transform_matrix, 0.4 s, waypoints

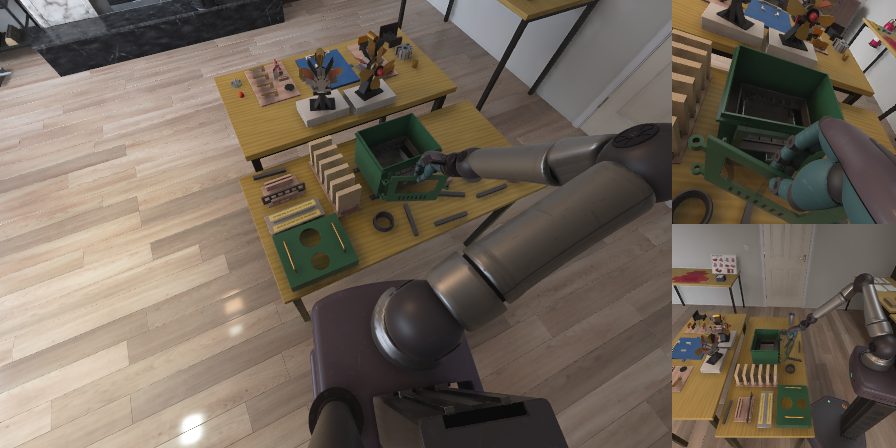R 529 -207 237, 2 21 -98, 100 -9 0, 1, tips 16 40 125, 24 55 125, 7 55 125, -10 43 56, -22 42 51. Base. Camera 6 142 982, 46 -6 -88, -14 -99 0
matrix: 0.091 0.996 0.017 0.529 0.973 -0.093 0.210 -0.207 0.211 -0.003 -0.978 0.237; gripper: 0.001; thumb: 0.016 0.040 0.125; index: 0.024 0.055 0.125; middle: 0.007 0.055 0.125; ring: -0.010 0.043 0.056; little: -0.022 0.042 0.051
base: 0.000 0.000 0.000

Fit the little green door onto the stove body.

matrix: 0.124 0.992 0.031 0.564 0.970 -0.127 0.209 -0.232 0.211 0.005 -0.977 0.209; gripper: 0.000; thumb: 0.020 0.061 0.117; index: 0.022 0.046 0.122; middle: 0.006 0.045 0.120; little: -0.022 0.042 0.050
